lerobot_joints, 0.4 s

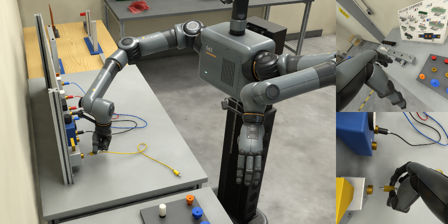R joints 69 45 -79 65 -100 75 -4, 642 -162 55, 50 29 -82, -58 -58 -57, 2, tips 16 32 107, 25 56 109, 6 45 63, -14 43 56. L joints 69 125 -67 122 -101 68 -112, 441 435 303, 0 0 -100, -71 -71 0, 96, tips 17 13 122, 29 -106 123, 6 -107 125, -18 -107 121. Torso joints 730. Base. Camera 1175 1002 1075, -52 -66 -54, -79 61 2
{"right_j1.pos": 68.8, "right_j2.pos": 44.7, "right_j3.pos": -79.1, "right_j4.pos": 64.7, "right_j5.pos": -100.4, "right_j6.pos": 74.5, "right_j7.pos": -4.4, "right_grip.pos": 2, "right_thumb_x.pos": 16.0, "right_thumb_y.pos": 31.7, "right_thumb_z.pos": 107.3, "right_index_x.pos": 24.7, "right_index_y.pos": 55.5, "right_index_z.pos": 108.5, "right_middle_x.pos": 5.6, "right_middle_y.pos": 44.9, "right_middle_z.pos": 62.7, "right_ring_x.pos": -13.6, "right_ring_y.pos": 42.7, "right_ring_z.pos": 55.9, "left_j1.pos": 69.2, "left_j2.pos": 124.9, "left_j3.pos": -67.1, "left_j4.pos": 122.0, "left_j5.pos": -100.5, "left_j6.pos": 68.0, "left_j7.pos": -112.2, "left_grip.pos": 100, "left_thumb_x.pos": 16.9, "left_thumb_y.pos": 12.6, "left_thumb_z.pos": 122.0, "left_index_x.pos": 29.1, "left_index_y.pos": -106.0, "left_index_z.pos": 123.5, "left_middle_x.pos": 5.6, "left_middle_y.pos": -106.9, "left_middle_z.pos": 124.6, "left_ring_x.pos": -18.0, "left_ring_y.pos": -107.0, "left_ring_z.pos": 121.0, "t1.pos": 730.3, "forward.pos": 0.0, "left.pos": 0.0, "turn_left.pos": 0.0}

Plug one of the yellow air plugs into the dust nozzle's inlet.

{"right_j1.pos": 69.1, "right_j2.pos": 43.1, "right_j3.pos": -78.9, "right_j4.pos": 61.2, "right_j5.pos": -100.1, "right_j6.pos": 74.4, "right_j7.pos": -6.3, "right_grip.pos": 0, "right_thumb_x.pos": 18.2, "right_thumb_y.pos": 40.7, "right_thumb_z.pos": 104.3, "right_index_x.pos": 23.7, "right_index_y.pos": 47.0, "right_index_z.pos": 104.0, "right_middle_x.pos": 5.6, "right_middle_y.pos": 44.9, "right_middle_z.pos": 63.7, "right_ring_x.pos": -13.5, "right_ring_y.pos": 42.7, "right_ring_z.pos": 55.8, "left_j1.pos": 69.2, "left_j2.pos": 125.0, "left_j3.pos": -67.1, "left_j4.pos": 122.1, "left_j5.pos": -100.5, "left_j6.pos": 68.0, "left_j7.pos": -112.2, "left_grip.pos": 100, "left_thumb_x.pos": 16.8, "left_thumb_y.pos": 12.6, "left_thumb_z.pos": 122.0, "left_index_x.pos": 29.1, "left_index_y.pos": -106.0, "left_index_z.pos": 123.5, "left_middle_x.pos": 5.6, "left_middle_y.pos": -106.9, "left_middle_z.pos": 124.6, "left_ring_x.pos": -18.0, "left_ring_y.pos": -107.0, "left_ring_z.pos": 121.0, "t1.pos": 730.3, "forward.pos": 0.0, "left.pos": 0.0, "turn_left.pos": 0.0}
